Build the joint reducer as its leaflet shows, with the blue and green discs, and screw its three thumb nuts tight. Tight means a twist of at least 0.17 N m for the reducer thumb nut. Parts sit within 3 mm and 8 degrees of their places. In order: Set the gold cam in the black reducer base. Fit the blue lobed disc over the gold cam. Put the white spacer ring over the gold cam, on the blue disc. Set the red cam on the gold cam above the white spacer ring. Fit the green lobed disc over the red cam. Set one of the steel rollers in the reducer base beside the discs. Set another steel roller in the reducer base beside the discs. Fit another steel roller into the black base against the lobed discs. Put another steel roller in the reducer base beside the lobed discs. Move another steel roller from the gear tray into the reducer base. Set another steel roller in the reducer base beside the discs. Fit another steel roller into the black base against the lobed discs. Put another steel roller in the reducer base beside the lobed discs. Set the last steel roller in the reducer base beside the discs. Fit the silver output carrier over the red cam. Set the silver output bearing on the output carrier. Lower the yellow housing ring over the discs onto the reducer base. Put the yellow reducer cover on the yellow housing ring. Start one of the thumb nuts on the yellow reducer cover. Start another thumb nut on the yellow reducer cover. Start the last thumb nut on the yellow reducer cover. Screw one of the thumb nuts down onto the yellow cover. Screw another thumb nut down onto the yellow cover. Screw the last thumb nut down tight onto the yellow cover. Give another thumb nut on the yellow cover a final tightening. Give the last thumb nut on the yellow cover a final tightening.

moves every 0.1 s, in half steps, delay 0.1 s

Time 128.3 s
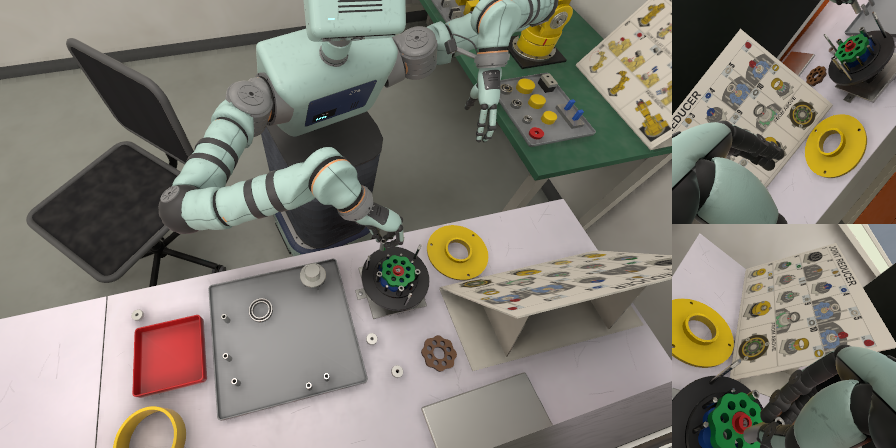C560 R529662336506600495596493473001t513532604i519543604m504548605e433645343 L582649404500600500488500599081t513510603i518411604m503410605e626626481

R518560512499496498500
R504544505
R499522503
R497506503
hold
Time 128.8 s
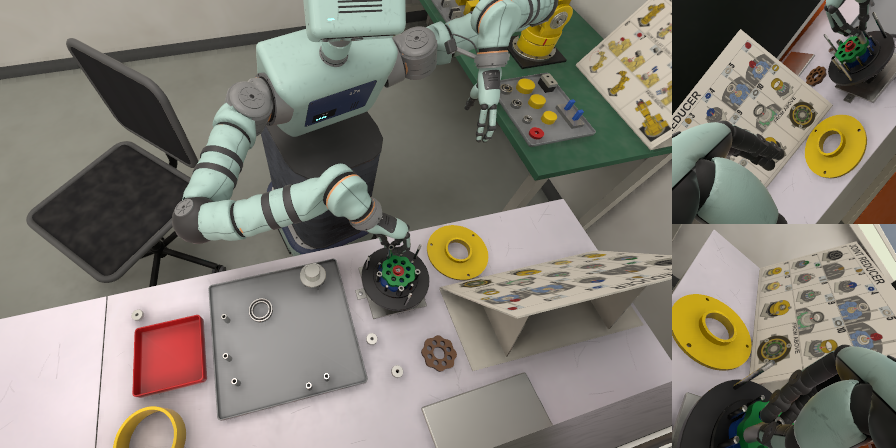C560 R533674338507600495597492475001t513532604i519543604m504548605e437652342 L581649404500600500488500599081t513510603i518411604m503410605e626626481

R498496501t498510496i500498500m500491495
hold
hold
R498498501
R497498499
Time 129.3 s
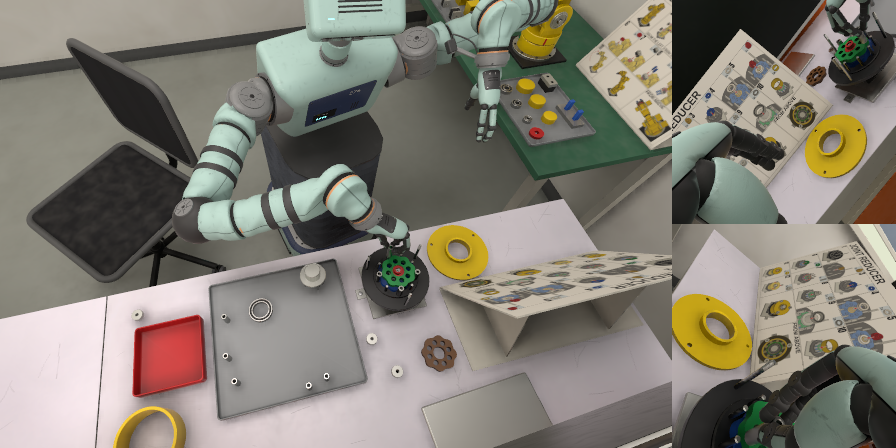C560 R533675338507600495597492475001t513532604i520543605m504548605e436652342 L581649404500600500488500599081t513510603i518411604m503410605e626626481

hold
hold
hold
R499502507504500500500
R499510509507500501500
R499510507505500502500
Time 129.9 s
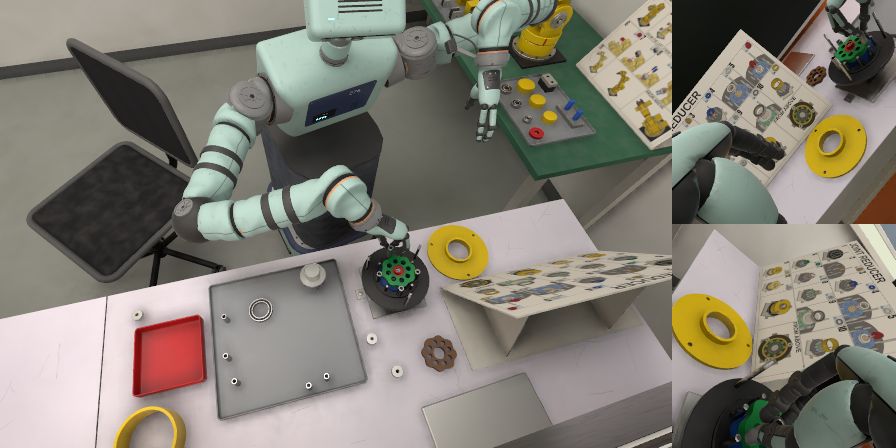C560 R533675339506600496597493475001t513532604i520543605m504548605e436653342 L581649404500600500488500599081t513510603i518411604m503410605e626626481

R500504504
R501500502
R500498500
R498498501t497510496
R498502501
